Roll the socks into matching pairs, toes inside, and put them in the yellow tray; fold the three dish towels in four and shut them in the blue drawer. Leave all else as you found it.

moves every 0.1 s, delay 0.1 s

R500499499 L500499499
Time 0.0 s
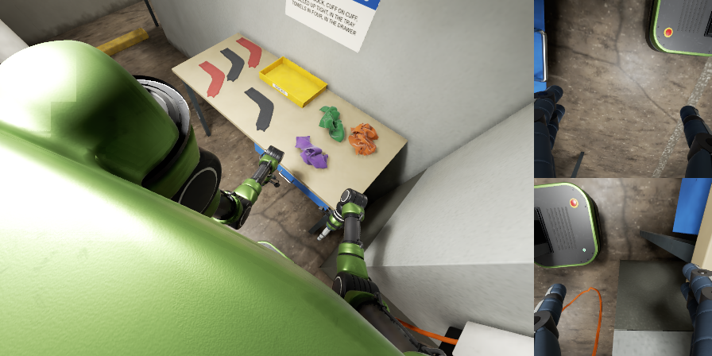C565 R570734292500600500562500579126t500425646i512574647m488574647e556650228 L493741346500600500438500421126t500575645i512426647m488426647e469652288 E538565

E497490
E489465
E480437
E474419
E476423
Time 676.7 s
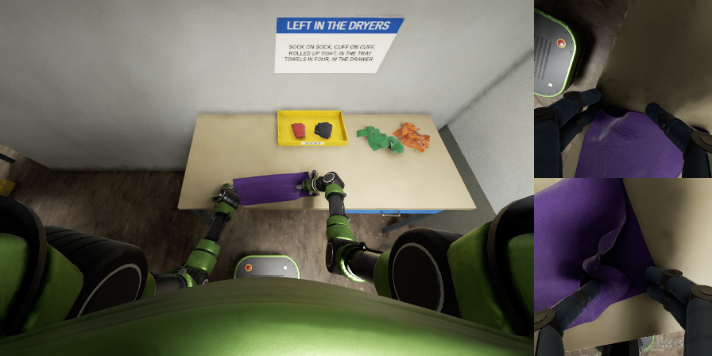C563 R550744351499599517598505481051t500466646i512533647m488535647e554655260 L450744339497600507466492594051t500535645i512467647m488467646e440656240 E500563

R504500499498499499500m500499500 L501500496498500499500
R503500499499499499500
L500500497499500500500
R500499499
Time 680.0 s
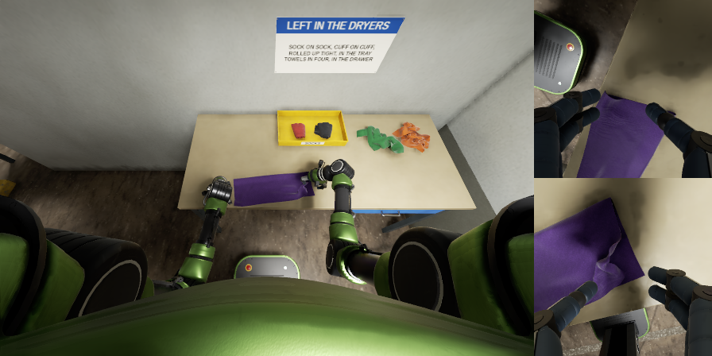C563 R559719359500599513598503479058t500462646i512537647m488537647e560648264 L451717343498600505466495594051t500535645i512467647m488467646e445649239 E500563

R478515500495512501500
R478515500495513501500
R480515500495513501500
R483515500495513500500
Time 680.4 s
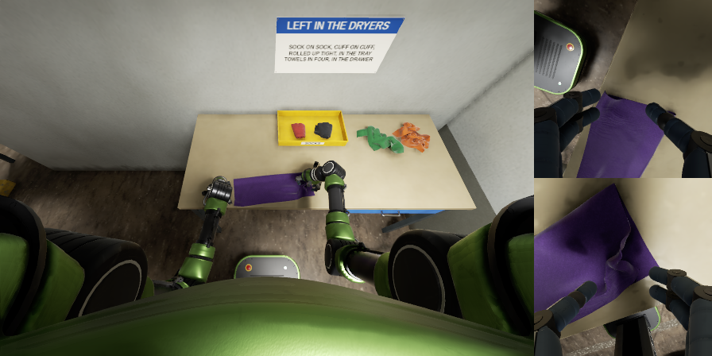C563 R552724359501600508594502467059t500461646i512537647m488537647e559648265 L451717343498600505466495594051t500535645i512467647m488467646e445649239 E500563

R486515500495513500500
R489515501495513500500
R492515500496513501500
R495515500497510501500
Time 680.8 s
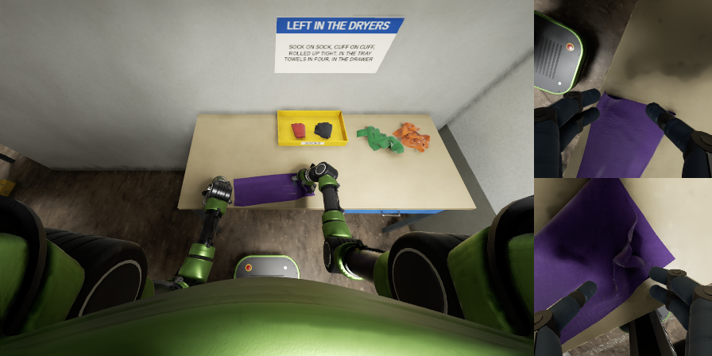C563 R543735354502600502589499453059t500461646i512537647m488537647e553655261 L446724338498600505466495594051t500535645i512467647m488467646e439656234 E500563

R498515499
R499514499
R500514499
R500513499
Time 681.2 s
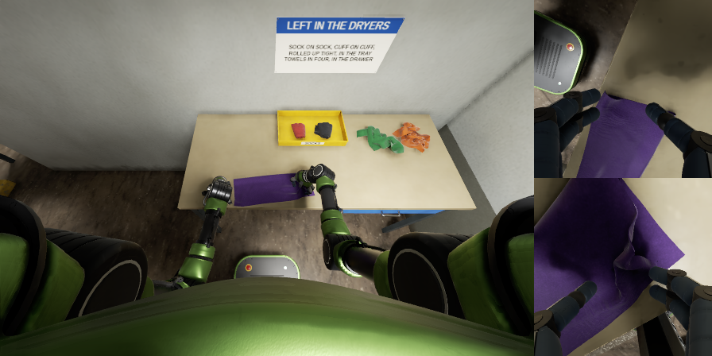C563 R542740353501600499585499448059t500461646i512537647m488537647e553654263 L446724337498600505466495594051t500535645i512467647m488467646e439656234 E500563

R500512499
R500510499
R500508499
hold
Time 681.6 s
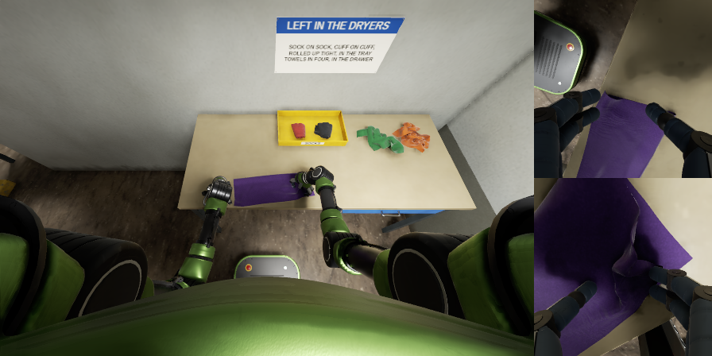C563 R542744354501600500585499447059t500461646i512537647m488537647e553654265 L446724337498600505466495594051t500535645i512467647m488467646e439656234 E500563

hold
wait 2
R501500499500500501500t500491500i500510500m500509500
R502500498t500480499i500521499m500520499
R503500498t500482499i500523499m500523499
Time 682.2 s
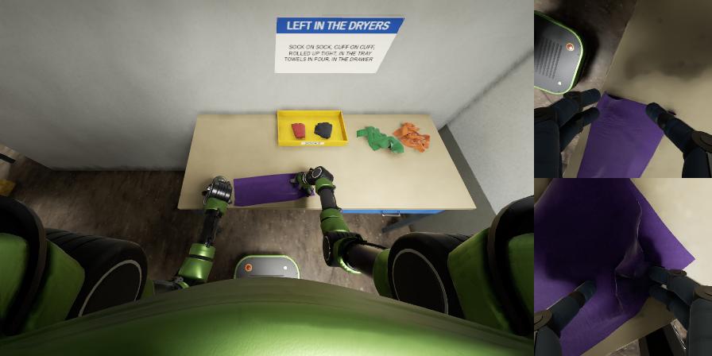C563 R547738359501600500585499448061t500460646i512538647m488538647e558647271 L451717343498600505466495594051t500535645i512467647m488467646e445649239 E500563

R503500497t500490499i500519498m500520498
R503500497t500498500i500512498m500512498
R503499497i500502499m500499500
R503499497t500505501i500495502m500494502
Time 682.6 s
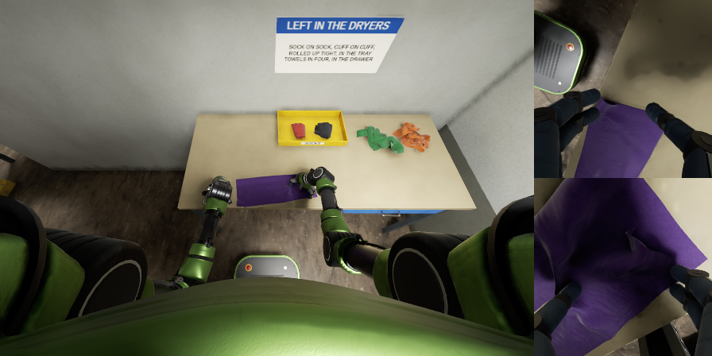C563 R543745353500600499585500447101t500444645i512561645m488562645e553654265 L446724337498600505466495594051t500535645i512467647m488467646e439656234 E500563

Rt500510501i500488502m500488502
R502499497t500515500i500485502m500487502
R503499497t500513500i500487501m500489501
R503500497i500491500m500492500
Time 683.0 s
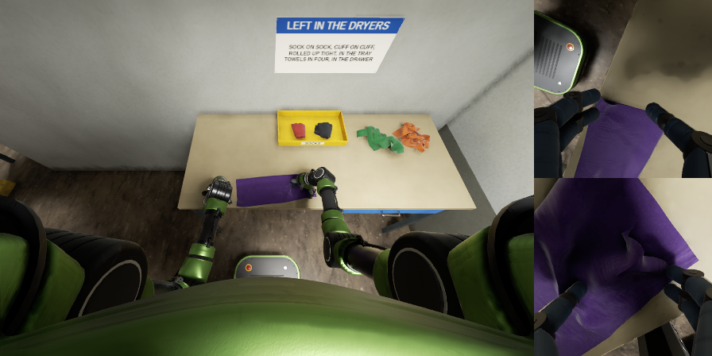C563 R544745352500600500585500447083t500453646i512554647m488552647e553654265 L446724337498600505466495594051t500535645i512467647m488467646e439656234 E500563

R503500497t500505499i500492499m500493499
R503500498501500501500
R503500498i500495500m500496500
R503500498t500502500i500496500m500497500
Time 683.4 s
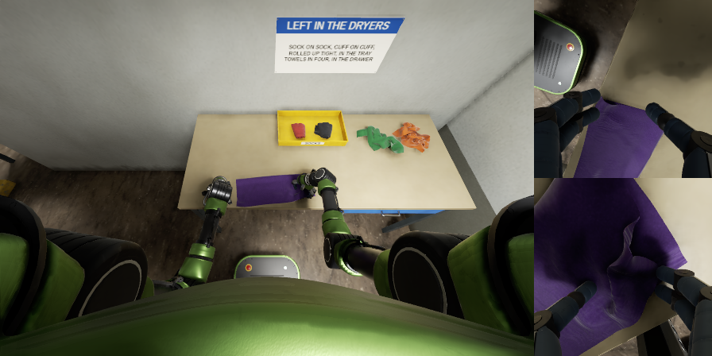C563 R550738358500600500585500448065t500462645i512544646m488543647e558647270 L451717343498600505466495594051t500535645i512467647m488467646e445649239 E500563

R503500497
Rm500498500
Ri500498501
hold
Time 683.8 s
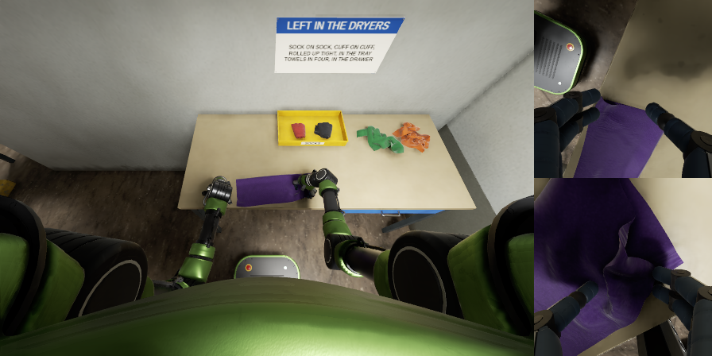C563 R551738357499600500585501448060t500464645i512540646m488540647e559647269 L451717343498600505466495594051t500535645i512467647m488467646e445649239 E500563

Rm500499500
Ri500499500
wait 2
L510500502
L522501505499499500500
L537502510499498500500
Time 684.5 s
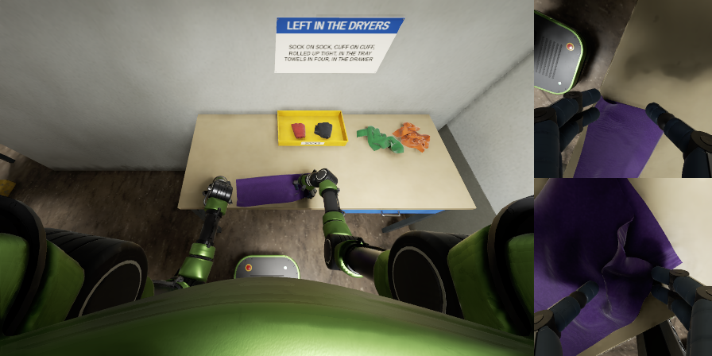C563 R551738357500600500585500448059t500464645i512539646m488539647e559647269 L453717343498600505466495594051t500535645i512467647m488467646e445649240 E500563

L549503513499497499500
L558505515499496499500
L563506516498496499500
L563507516498496499500
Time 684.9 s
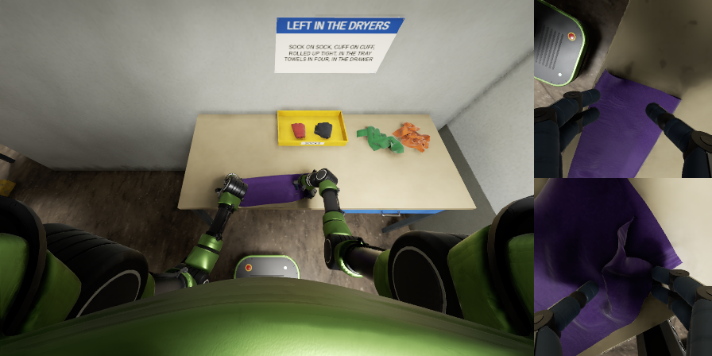C563 R551738357500600500585500448059t500464645i512540646m488539647e559647269 L467718347498600503463496593051t500535645i512467647m488467646e446649247 E500563

L561507516498496499500
L557508515498496499500
L553509514498496499500
L548510513498496498500
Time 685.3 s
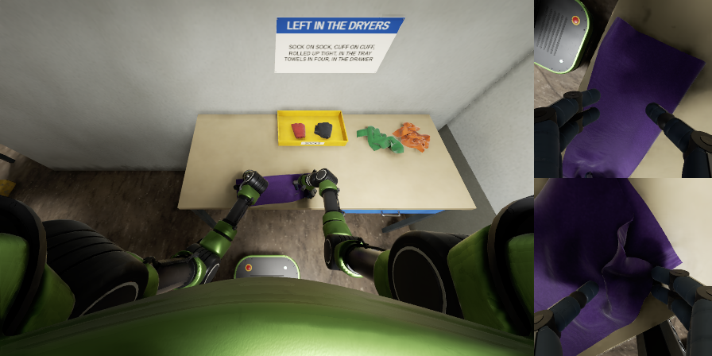C563 R546745351500600500585500447059t500464645i512539646m488539647e553654263 L480728347499600501459499591051t500535645i512467647m488467646e446656254 E500563

L543510512498496498500
L537510511498496498500
L532511510498496499500
L526512509499496499500
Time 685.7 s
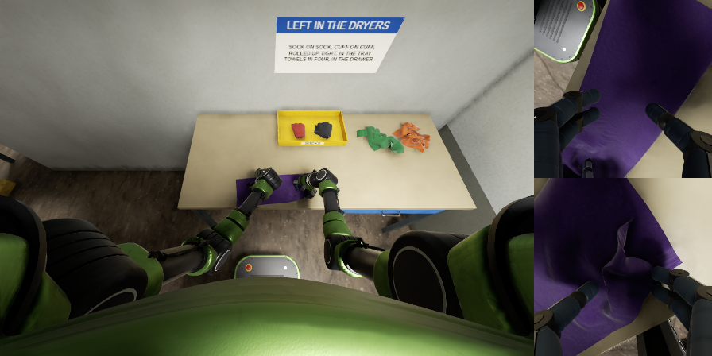C563 R546745351500600500585500447059t500464645i512539646m488539647e553654263 L495732351500600498455502589051t500535645i512467647m488467646e456652267 E500563

L521512508
L518513507
L515514507
L514516506
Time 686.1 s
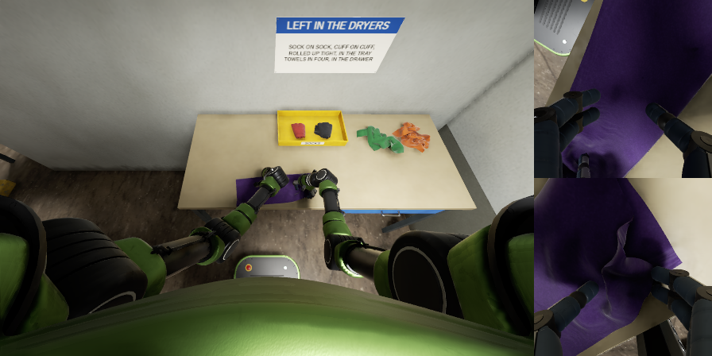C563 R546745351500600500585500447059t500464645i512539646m488539647e553654263 L500736353501600498453502588051t500535645i512467647m488467646e461650272 E500563

L512517506
L510517505
L507516504
L504514502
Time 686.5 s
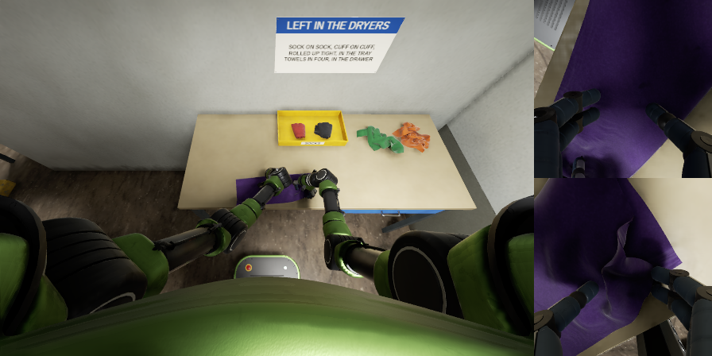C563 R546745351500600500585500447059t500464645i512539646m488539647e553654263 L504741355501600498453502588051t500535645i512467647m488467646e466646278 E500563

L502511501
L500507500
hold
hold
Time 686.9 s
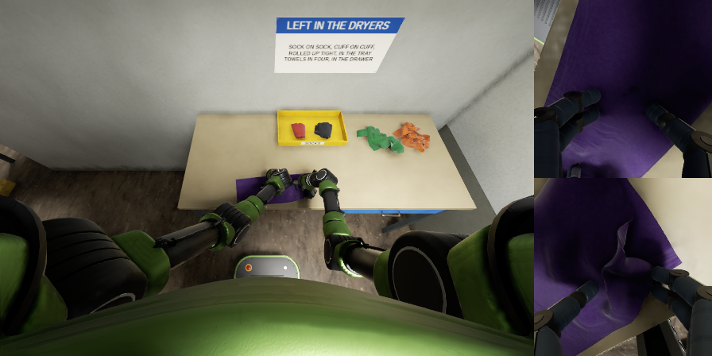C563 R546745351500600500585500447059t500464645i512539646m488539647e553654263 L505745356501600498453502588051t500535645i512467647m488467646e469644282 E500563

hold
hold
R501498498503500505500
R503496497506500509500t500499501m500499500
R505495496508501513500t500498501i500498501m500498500
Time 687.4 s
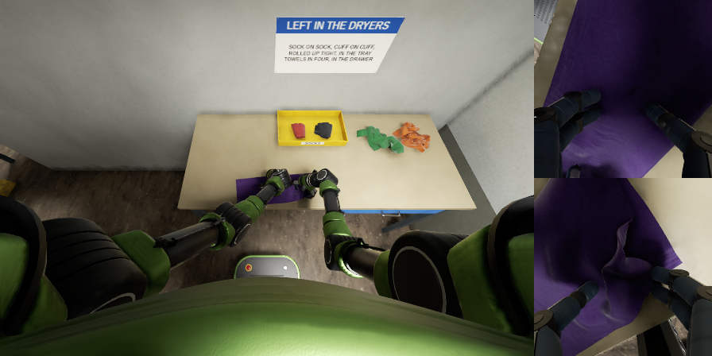C563 R546745351498600501585503447059t500464645i512539646m488539647e553654263 L505745356501600498453502588051t500535645i512467647m488467646e469644282 E500563

R505495496509500515500t500498500
R506495496508500514500
R506496496507500511500
R507498496505500507500
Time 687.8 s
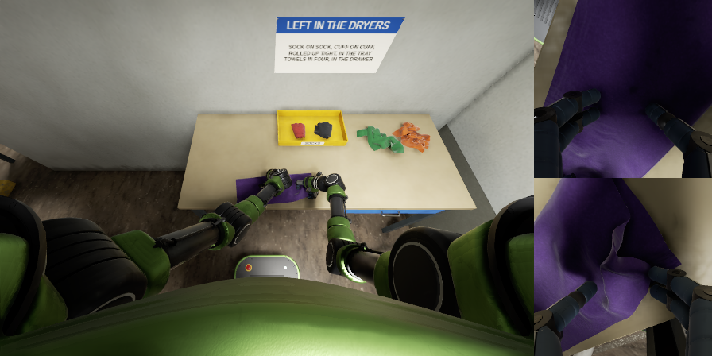C563 R547743350483598510583519448058t500462645i512536647m488538647e554655259 L505745356501600498453502588051t500535645i512467647m488467646e469644282 E500563

R507499497
R507499496i500502500
R508500496i500503500
R508500496
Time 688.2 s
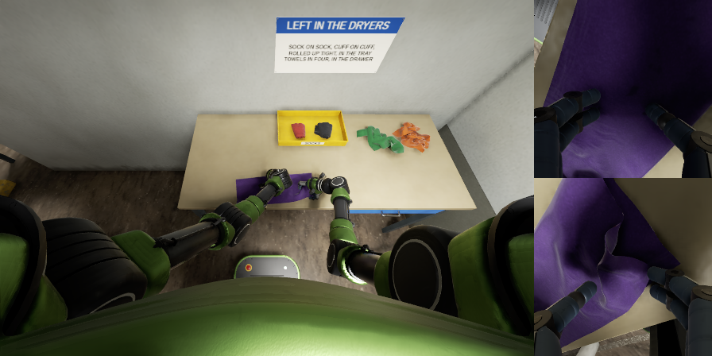C563 R549743349479597513582525449058t500462645i512535647m488538647e555655258 L505745356501600498453502588051t500535645i512467647m488467646e469644282 E500563

R508500497i500504500
R507500497
R507500497i500504500
R507500497i500504500
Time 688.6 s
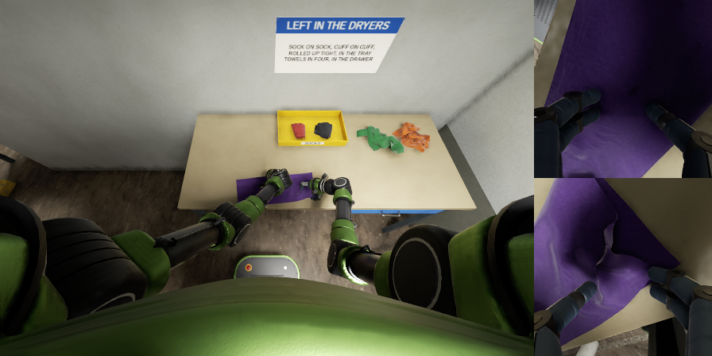C563 R552743349479597513582525449058t500462645i512536646m488538647e555655258 L505745356501600498453502588051t500535645i512467647m488467646e469644282 E500563

R507500497i500505500
R505499497
Ri500505501
hold
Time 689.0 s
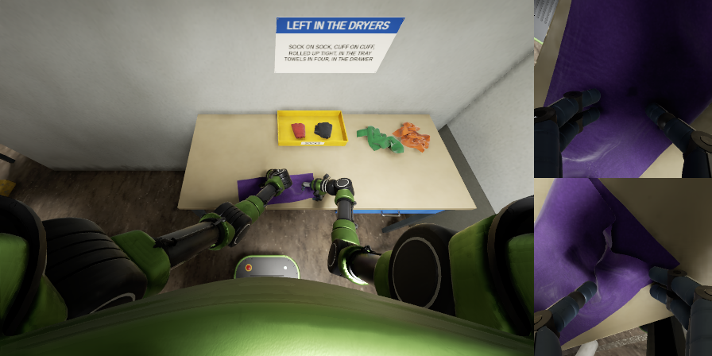C563 R554743348479597513582525449059t500462645i512537646m488538647e556655258 L505745356501600498453502588051t500535645i512467647m488467646e469644282 E500563

Lt500499500
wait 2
R500500499
R502500499
R503500500
R504500500
R505500501 Lt500501500
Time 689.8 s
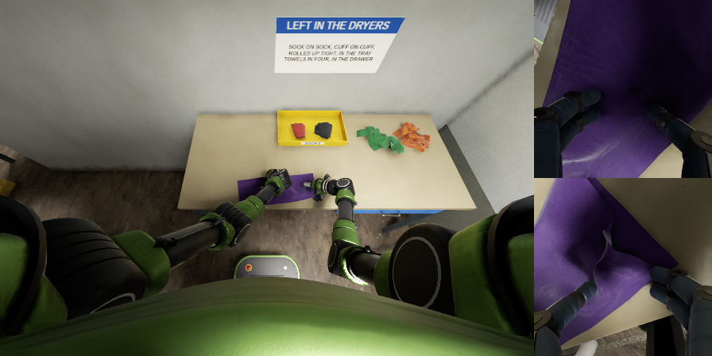C563 R555743348479597513582525449059t500462645i512538646m488538647e556655258 L505745356501600498453502588050t500534645i512467647m488467646e469644282 E500563

R506500500i500503501
R507500500
R507500500
R507500501
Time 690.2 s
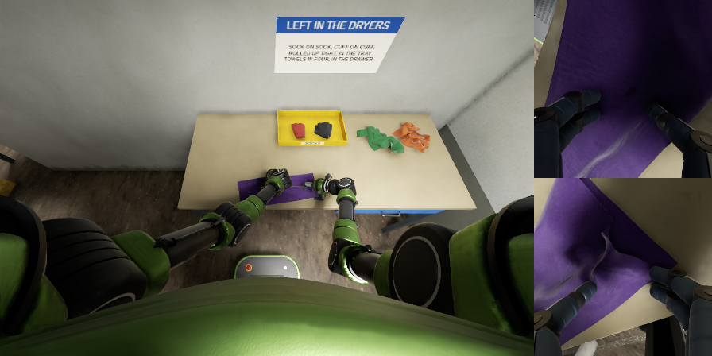C563 R556743348479597513582525449059t500462645i512537647m488538647e557655259 L505745356501600498453502588050t500534645i512467647m488467646e469644282 E500563

R507500501
R507500501i500505501
R507500500
R506500500
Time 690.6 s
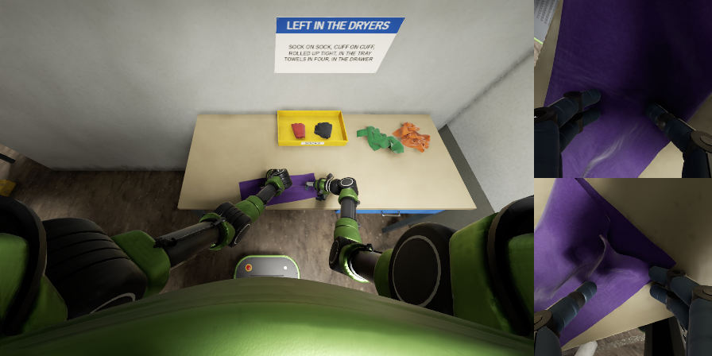C563 R559743349479597513582524449059t500462645i512537647m488538647e557655260 L505745356501600498453502588050t500534645i512467647m488467646e469644282 E500563

R506500500i500505500
R505501500
R504501500
hold
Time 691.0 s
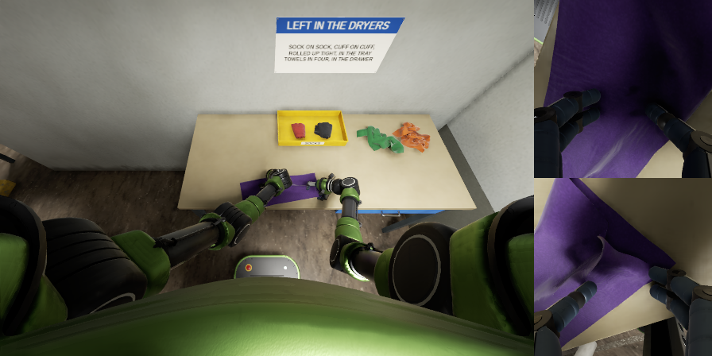C563 R561743349479597513582524449059t500462645i512537647m488538647e558654260 L505745356501600498453502588050t500534645i512467647m488467646e469644282 E500563

R501500500
Ri500506501
hold
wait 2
R499497499 L500496499
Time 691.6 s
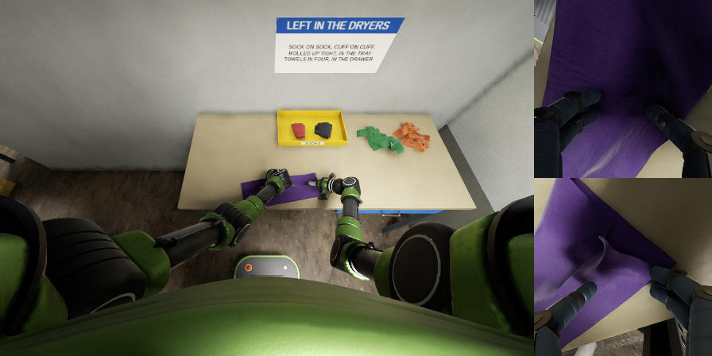C563 R561743349479597513582524449059t500462645i512538647m488538647e558654261 L505745356501600498453502588050t500534645i512467647m488467646e469644282 E500563

R499492499 L500492499
R499486499 L499486499
R499481499i500501500 L499481499
R500478499i500497499 L499477498
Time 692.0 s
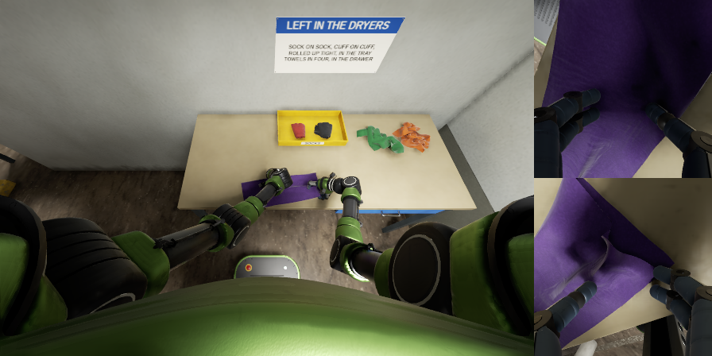C563 R561741349479597513582524449061t500462645i512542647m488538647e558655260 L505743356501600498453502588050t500534645i512467647m488467646e468644281 E500563

R500477499i500496499 L499474499
R502477500 L500474498
R504478501i500498500 L501474498
R508480502 L502474496
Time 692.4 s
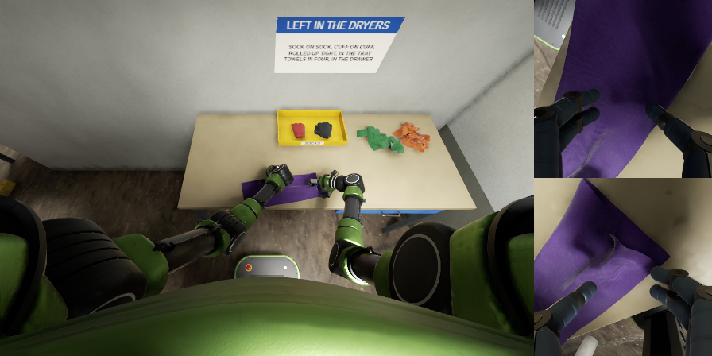C563 R562734349479597513582525449060t500462645i512539646m488538647e557655257 L505735356501600498453502588050t500534645i512467647m488467646e465647277 E500563

R511481503i500499500 L503474495
R514483504 L504475494
R514485504 L504477494
R513488504 L504480494
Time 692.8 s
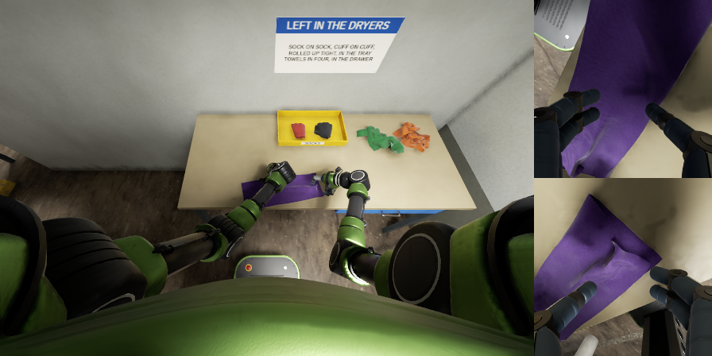C563 R565728350479597513582525449059t500462645i512538647m488538647e557655257 L506727355501600498453502588050t500534645i512467647m488467646e463648274 E500563

R511491503 L504484495
L502490496
hold
hold
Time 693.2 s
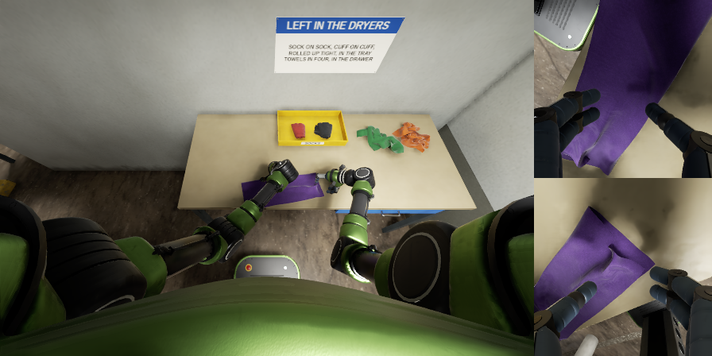C563 R569726351479597513582525449059t500462645i512538647m488538647e558655259 L508723354501600498453502588050t500534645i512467647m488467646e463649272 E500563

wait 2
L499499499
hold
R498498499 L498499499
hold
L498499499
hold
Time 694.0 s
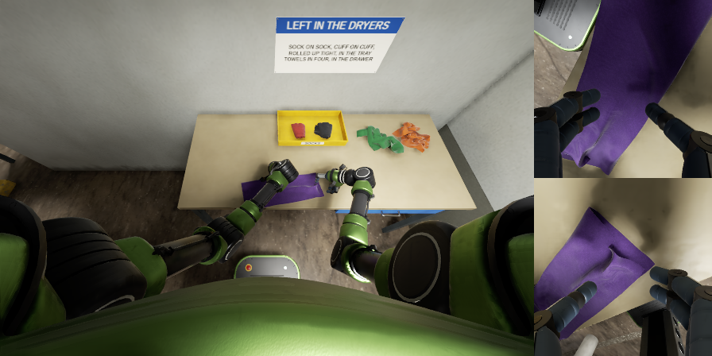C563 R568725351479597513582525449059t500462645i512538647m488538647e559655259 L507722353501600498453502588050t500534645i512467647m488467646e463649272 E500563

hold
B500498502
B501493509
B501486519
B502478530
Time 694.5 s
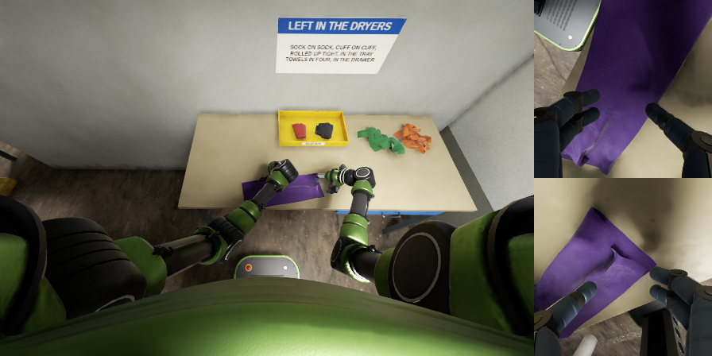C563 R569725352479597513583525450059t500462645i512538647m488538647e559655259 L507722354501600498452502588050t500534645i512467647m488467646e463649272 E500563

B504470540
B505463550
B506457558
B507452565
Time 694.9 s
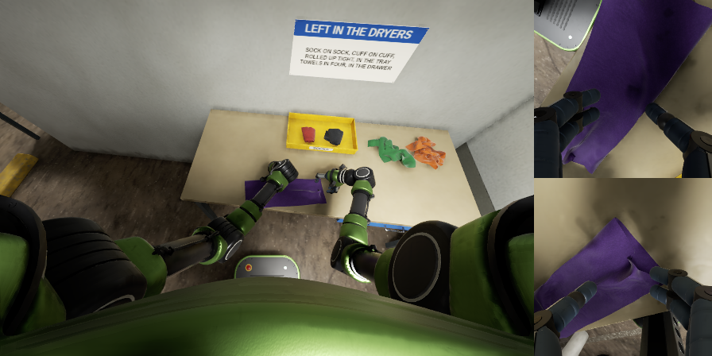C563 R572726355479597512584525451059t500462645i512538647m488538647e563655261 L511723355501600498450502587050t500534645i512467647m488467646e467649274 E500563

B508447571
B509444577
B510441581
B511439584
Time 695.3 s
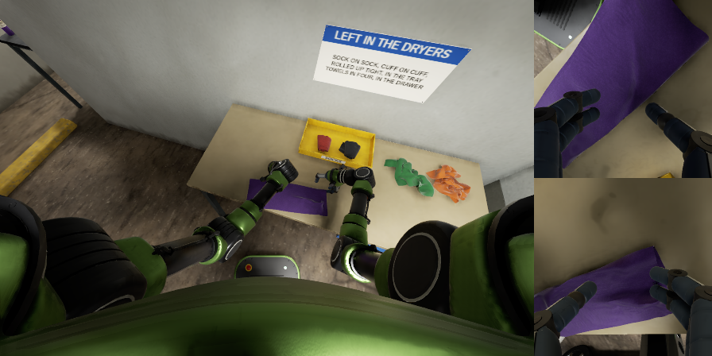C564 R573727356479597512584525451059t500462645i512538647m488538647e564656262 L512724356501600498450502587050t500534645i512467647m488467646e468651275 E500563

B510438585
B510438584
B510439583
B510442580
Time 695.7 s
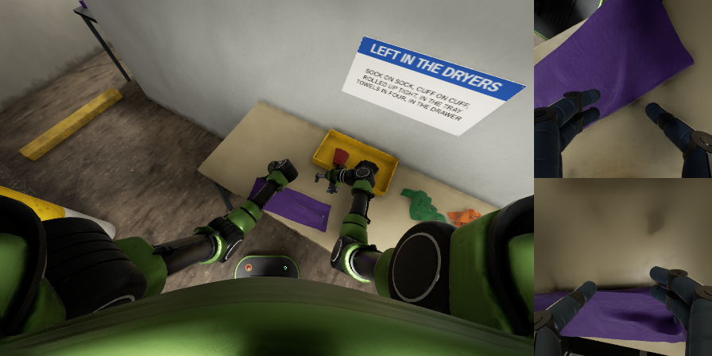C563 R576724355479597512584525451059t500462645i512538647m488538647e566653261 L515721356501600498451502587050t500534645i512467647m488467646e470648274 E500563

B509445576
B508449570
B507453564
B506459557
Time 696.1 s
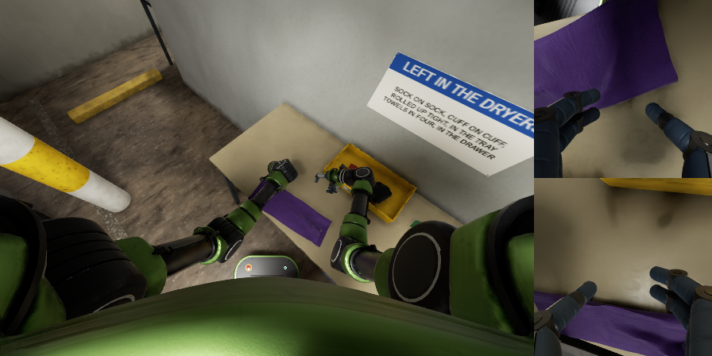C564 R569726356479597512584525451059t500462645i512538647m488538647e560655262 L508723357501600498450502587050t500534645i512467647m488467646e464650274 E500563

B505465548
B504471538
B502479528
B501487518
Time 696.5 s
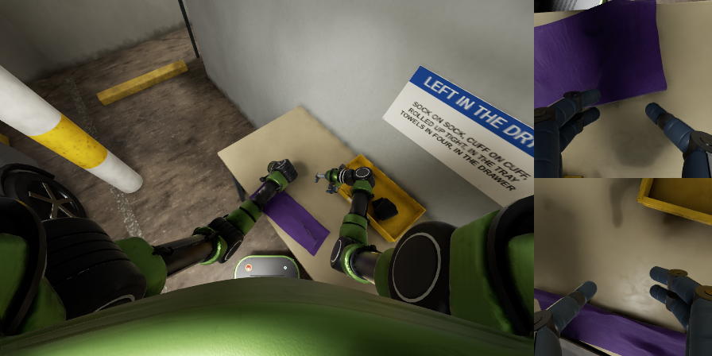C563 R570725355479597513583525450059t500462645i512538647m488538647e560654262 L509722356501600498452502588050t500534645i512467647m488467646e464649274 E500563

B500495508
hold
hold
hold
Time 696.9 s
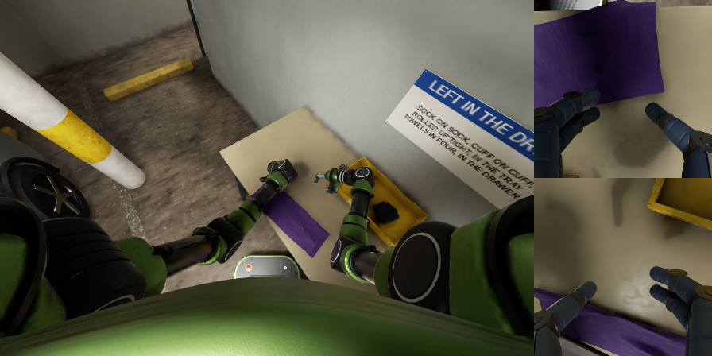C564 R571725351479597513583525449059t500462645i512538647m488538647e562654259 L510722353501600498452502588050t500534645i512467647m488467646e466649271 E500563

hold
hold
R501500496t500505500i500495500m500495500 L507501494t500499500i500501500
R502500492499500500500 L513503487t500493499i500506499m500505500
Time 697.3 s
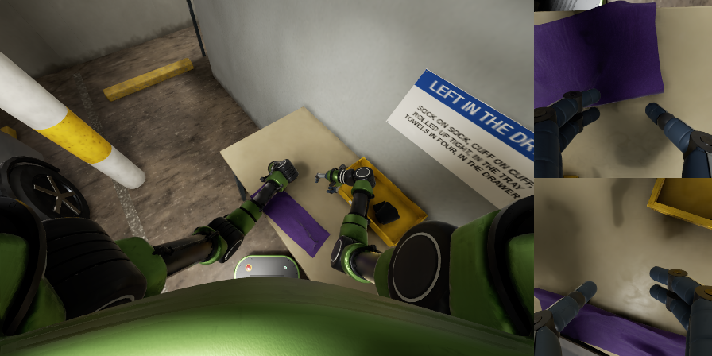C564 R572725352479597513583525449059t500462645i512538647m488538647e563654259 L511722353501600498452502588050t500534645i512467647m488467646e467648272 E500563

R504500486497501499500t500505500i500495500m500495500 L523505478500501500500t500497500i500504500m500503500
R506500482496501499500t500505500i500495500m500495500 L530506471t500494499i500505499m500505500
R508501478496501499500t500501500i500499500m500499500 L537508464499502500500t500486497i500511498m500511498
R510501475495501499500t500506499i500495499m500495499 L541509459499502500500t500497500i500502500m500502500
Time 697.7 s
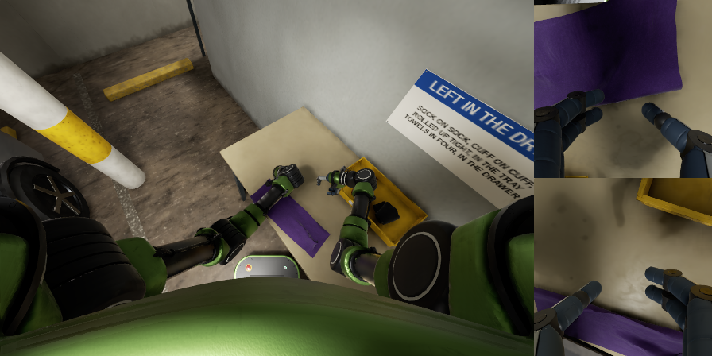C564 R574725348480597510582523448047t500468645i512532647m488532647e562654258 L518723347501600498453502588041t500529645i512472646m488471646e469648270 E500563

R511501473495501499500t500502500i500497500m500497500 L542509455499502500500t500504501i500498501m500499501
R511501473494502499500t500507499i500495499m500494499 L541509452499502500500t500508502
R510501472494502499500t500499500i500499500m500499500 L538509450499502500500
R509501472494502499500 L537509449500502500500m500499500
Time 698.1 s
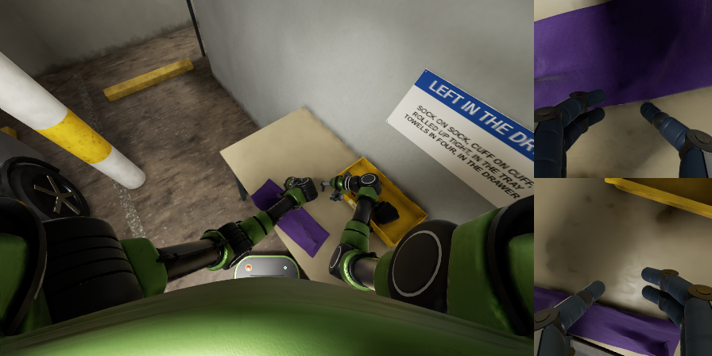C564 R577726340480598505582519446039t500472645i512528646m488528646e561655254 L531726334500600497455503589040t500529645i512472647m488472647e473648267 E500563

R509500471494502499500t500497501i500501501 L534509447500502500500
R508499471494502499500 L533509446501502500500
R508500470493502499500 L530509444501502501500
R508499470493502499500 L529508443501502501500
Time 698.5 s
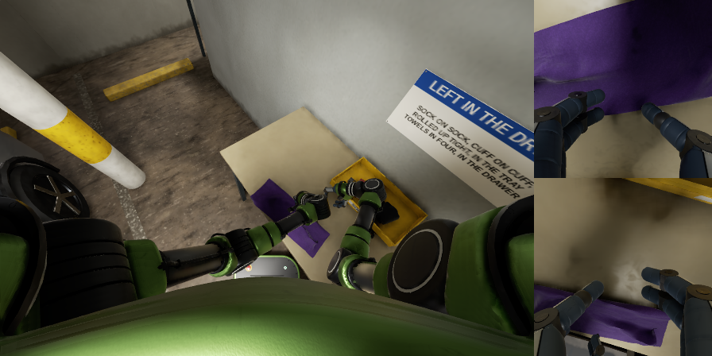C564 R580726331481598500581515443042t500470645i512529647m488528646e559655251 L542729318500600498457502590041t500530646i512472647m488471647e477647263 E500563

R507499469493502499500 L526508442501502501500
R507499470493502499500 L521507447501502500500
R504499478 L513505462501502500500
R502499487
